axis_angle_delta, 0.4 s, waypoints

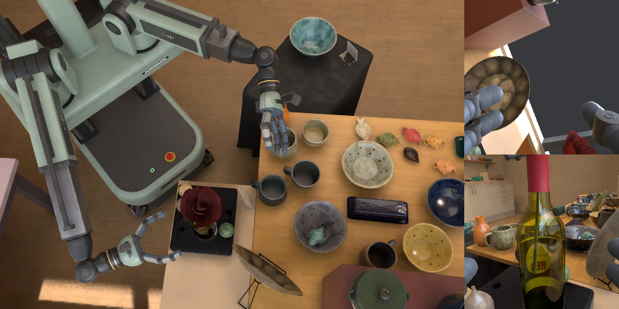R 630 -156 774, 26 96 -4, 97 -26 1, 110, tips 0 -64 145, 12 63 147, -12 63 147. L 679 203 961, 79 -57 -23, -8 -47 88, 66, tips 0 42 145, 12 -41 147, -12 -41 146. Camera 981 -137 1988, -32 22 -92, 64 77 -4

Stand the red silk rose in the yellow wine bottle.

done
